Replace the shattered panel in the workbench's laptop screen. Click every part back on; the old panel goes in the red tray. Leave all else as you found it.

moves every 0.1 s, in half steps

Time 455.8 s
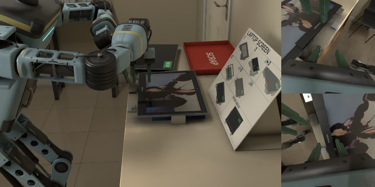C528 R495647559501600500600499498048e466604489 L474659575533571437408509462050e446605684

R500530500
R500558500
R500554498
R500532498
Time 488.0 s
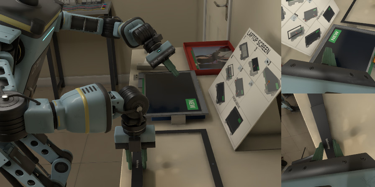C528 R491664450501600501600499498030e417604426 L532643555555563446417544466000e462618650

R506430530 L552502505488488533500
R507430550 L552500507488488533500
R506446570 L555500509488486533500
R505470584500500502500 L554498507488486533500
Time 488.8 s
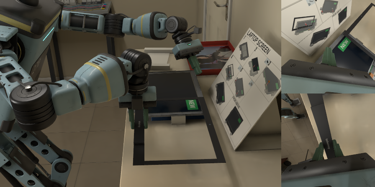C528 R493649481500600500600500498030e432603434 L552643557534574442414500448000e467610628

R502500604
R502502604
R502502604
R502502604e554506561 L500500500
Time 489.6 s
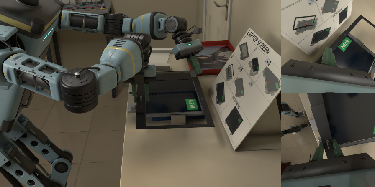C528 R494650527500600501600500498030e456606460 L552643557535574443415500448000e467610628

R502502604
R502504600 L500506500
R501508592 L500520500
R503516580502500498500 L500532500
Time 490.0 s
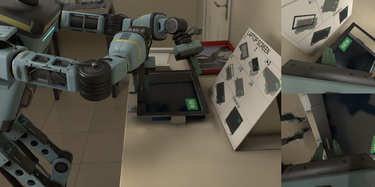C528 R495651546500600500600500498030e463607479 L552644557535574443414500448000e467611628

R502526566 L500534500
R499526546e506508540 L500528500
R499514522e503500520 L500514500
hold
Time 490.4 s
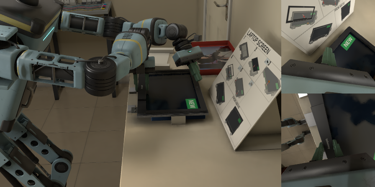C528 R495656559501600501600499498030e465609488 L552650557535574443414500448000e467613628

hold
hold
R500506496 L500508500
R500510494 L500516500
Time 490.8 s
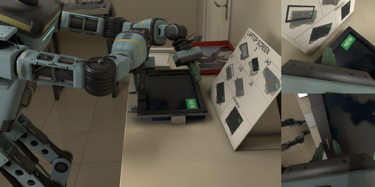C528 R495656559501600501600499498030e465609487 L552651557535574443414500448000e467614628

R500512496 L500520500
R500512498 L500518500
R500508504 L500518500
R500506508 L500516500
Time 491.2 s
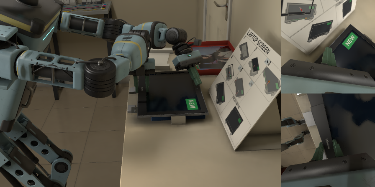C528 R495657559501600501600499498030e465610487 L552655557535574443414500448000e466616627

R500508502500502502500 L502516500
R500508494 L502518502
R500518496500500500500 L502528500
R500530500 L500536498
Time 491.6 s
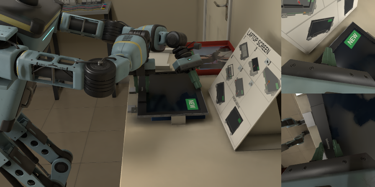C528 R495658559501600501600499498030e465610487 L552659558535574443415500448000e466617626

R500530502500498500500 L500532498
R500528500 L500526498
R500512500 L500500498e504490506
R500498500 L500474498
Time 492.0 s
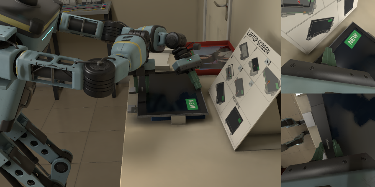C528 R495658559501600501600499498030e465610487 L552659558536574443415501448000e466617627

R500496500 L500468498500500502500
hold
L498496500
hold
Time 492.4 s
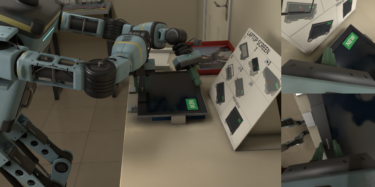C528 R495658559501600501600499498030e465611487 L552655557535574443415500448000e466615628

R500496500500500500520 L500500500500500500540
L500500500500500500540
L500500500500500500540
L500500500500500500535
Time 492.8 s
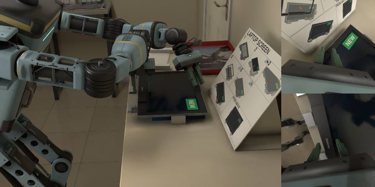C528 R495657559501600501600499498050e465610487 L552654557535574443415500448029e466615628

hold
hold
R500496500500502500500 L498496504500498502500
R498478492500516500500 L487470523504490508500
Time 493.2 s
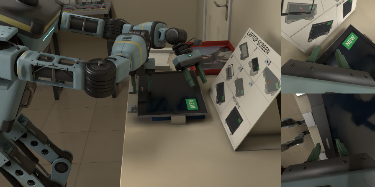C528 R495657559501600501600499497050e465610487 L552654558535574443415500447050e466615628

R497462484500530500500 L473444546509480514500
R495468476500536500500 L451454553509474518500
R490486473500538502500e494492470 L431480548509472520500
R488496469500538502500 L420500545511472521500
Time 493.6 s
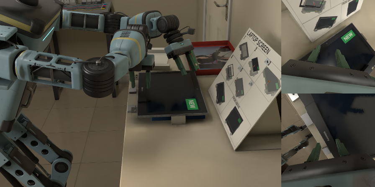C528 R494651554501600501596499472050e464608483 L542645568535582454426494433050e466612643

R488496467498538500500 L414506543511472521500
R486498469498536500500 L410510541511472521500e485494555
R488498471500536502500 L412508541511472521500e485490551
R488498471500538502500 L412506543511472523500
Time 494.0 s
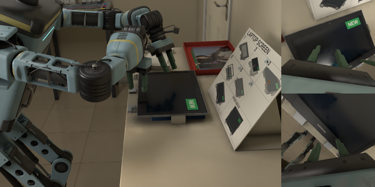C528 R491650548501600500586499450050e462608476 L526646576532589467441491420050e462610656

R489500475500538500500 L410508541511472523500
R489500479500536500500 L414508537511472521500
R489502481500536502500 L418512529511470521500
R491502482500538502500 L425516516511470523500
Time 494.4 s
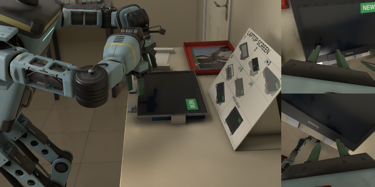C528 R488650542501600500566500425050e460610471 L505648585522596483464491407050e460610662

R491504484500538500500 L430522504511472523500
R491504488500536500500 L437526490511472521500e509506479
R492506492498536500500e498500492 L445528479511472521500e512506467
R492508496498538500500 L450528473509472522500
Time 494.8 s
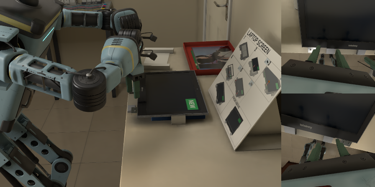C528 R486651540501600500542500409050e459611469 L491653584509599494486496401050e461612658

R494508498500538500500 L456530470509474520500
R494508500500536502500 L473520482507484514500
R492508500500536500500
R492508500500538500500 L498500500500498500500
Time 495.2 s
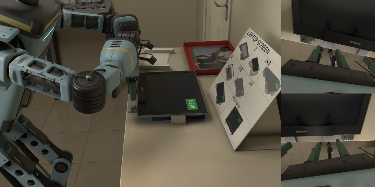C528 R485653539500600500515500401050e458613469 L485657580500600500499500400050e463614652

R494508500500536500500
R496504500500520500500
R498502500500506500500
hold
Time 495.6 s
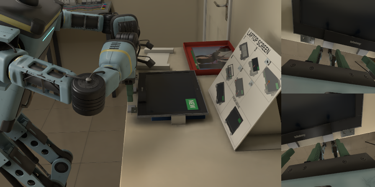C528 R484654539500600500498500400050e458614468 L485657580500600500500500400050e463614652

hold
R500536498 L502536500500502500500
R500566498 L502566500
R500562498 L500562502500502500500
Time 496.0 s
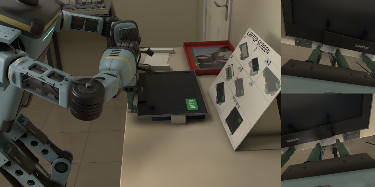C528 R484663539500600500498500400050e457618468 L485666580500600500499500400050e461618653

R500536500500498500500 L500536500
R498518500 L500518500
hold
hold
hold
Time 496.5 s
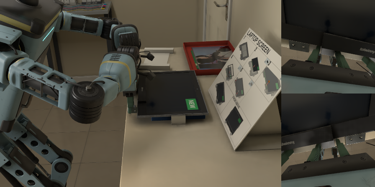C528 R484666539500600500499500400050e456620468 L485669580500600500499500400050e461621653

R500500500500500500460 L498500500500500500460
R500500500500500500460 L498500500500500500460
R500500500500500500460 L500500500500500500460
R500500500500500500490 L500500500500500500490
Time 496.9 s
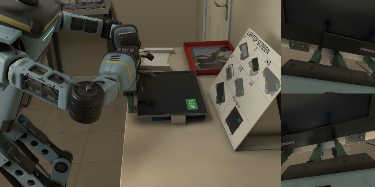C528 R484666539500600500499500400041e456620468 L485669580500600500499500400041e461621653

R500484500500500500490 L500484500500500500490
R502458500500500500490e508474500 L500460500500500500490
R504442496e508466496 L502442506
R505442486e503470488 L503442516
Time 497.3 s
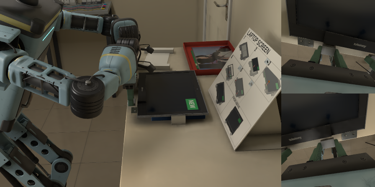C528 R484657538500600500499500400041e457616468 L485660581501600500498500400041e461617653

R510456465500502500500e494476472 L510456535
R516474439 L518474561500498502500
R518490427502500500500 L520490571
R514508435 L516508563e479492547
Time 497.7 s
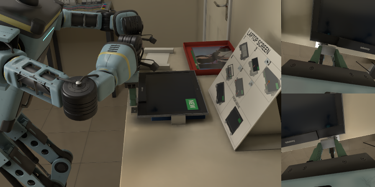C528 R487653526500600501498501400041e453612459 L489655594500600499499499400041e459614662

R510514457 L510514541502500500500
R505508482498500498500
L500502504
L500500500
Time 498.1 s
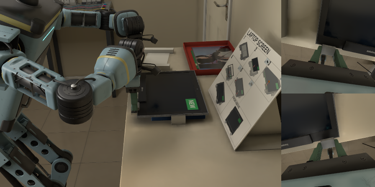C528 R488654522501600500498500400041e451613455 L490657597500600500499500400041e457613666

hold
R498502500 L500502502
R498504502 L496506504
R498508502 L496510506
R498510502 L498510504
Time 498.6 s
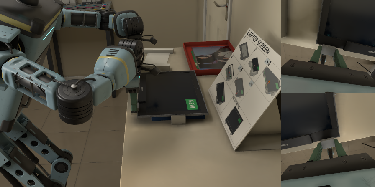C528 R488655522501600500498500400041e451613455 L489658598500600500499500400041e457614667

R498510500 L500508500
R500508500 L500510500
R500506500 L500512500
R500504500
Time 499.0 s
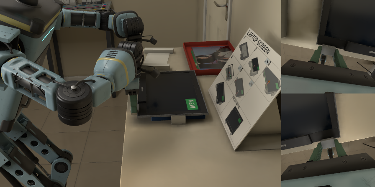C528 R488657522501600500498500400041e450614455 L489658598500600500499500400041e456614667

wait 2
L498508500
L496506502
L496506500
L496506498
L498506496
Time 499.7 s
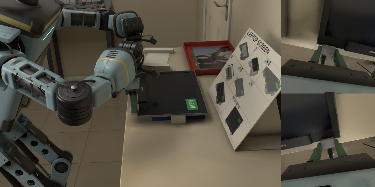C528 R488657522501600500498500400041e450614455 L489658598501600500500500400041e456614667

L500506494
L504506496
L504504500
L502500504
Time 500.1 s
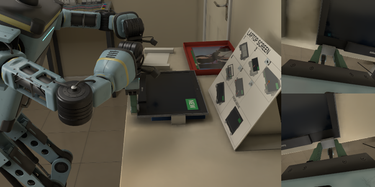C528 R488657522501600500498500400041e450614455 L489659598500600500499500400041e457614666

L502498504
L500500504
hold
L500504504
L500506502
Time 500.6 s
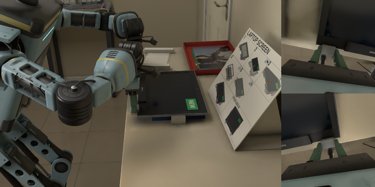C528 R488657522501600500498500400041e450614455 L489659598500600500499500400041e456614667

L500506502
hold
hold
R500520500 L500520502
R500532500 L500534502
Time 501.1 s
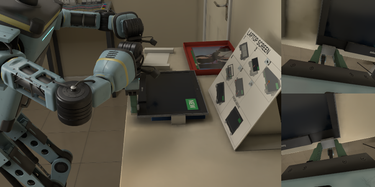C528 R488657522502600500498500400041e450614455 L489659598501600499499499400041e456615667

R500534500500500502500 L500536502
R500530500 L500532502
R498514500 L500514502
R498496500 L500498502
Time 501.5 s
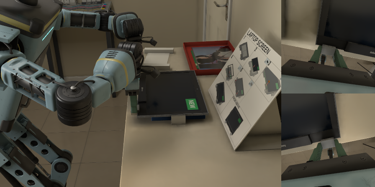C528 R488657522502600500498500400041e450614455 L489659598501600500499500400041e456615667

R498494500 L500494502
R500492500
hold
hold
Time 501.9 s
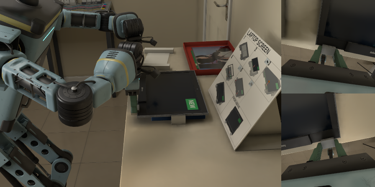C528 R488657522502600500498500400041e450614455 L489659598501600500499500400041e456615667

R498492500500500502511 L500494502500500500511
hold
R498498500
hold
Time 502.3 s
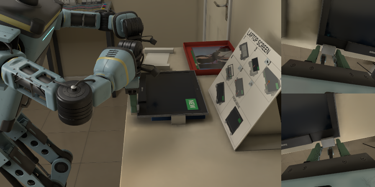C528 R488656522501600500498500400052e451614455 L489658598501600500500500400052e456615667

R500488500 L498486500
R498458500 L496458500
R486436501e506458494 L486436501e508456506
R468432500e503442486 L468432502e505442512
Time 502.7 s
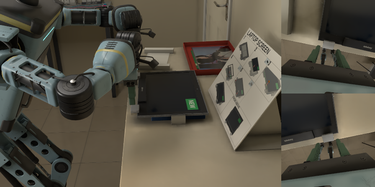C528 R486646522501600500499500400052e452609455 L487649598501600500500500400052e457610667

R454432499e497436480 L452432503e499436518
R442430501e493438480 L440432501e497436516
R452446501e493458486 L452448501e497456510
R478476499 L476478499500500502500
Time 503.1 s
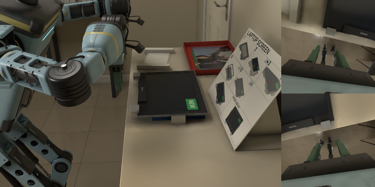C528 R475633522502600500499500400052e450597451 L476636599501600500500500400052e457597671

hold
L502502500
hold
hold
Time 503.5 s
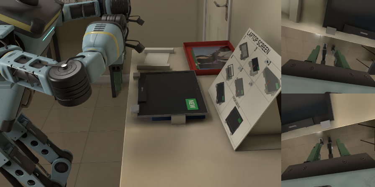C528 R475633522501600500499500400052e450597451 L476636598500600500500500400052e457597671

hold
R500500500
hold
hold
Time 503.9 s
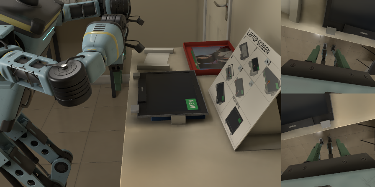C528 R475633522501600500499500400052e450597451 L477636598500600500500500400052e457597671

hold
hold
hold
hold
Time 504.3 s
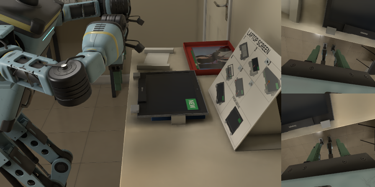C528 R475633522501600500499500400052e450597451 L477636598500600500500500400052e457597671

done
